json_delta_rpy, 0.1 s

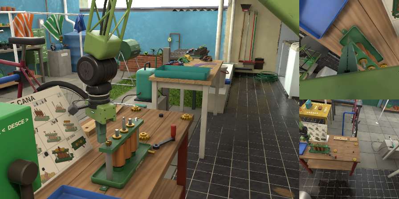R 773 -98 149, 0 0 -100, 90 -44 0, 0. Base. Camera 330 530 524, 39 -88 -29, -91 -40 0

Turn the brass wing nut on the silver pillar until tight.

{"arm": {"position": {"x": 0.3, "y": -9.8, "z": 0.2}, "rotation": {"roll": 0.0, "pitch": 0.0, "yaw": -0.9}}}
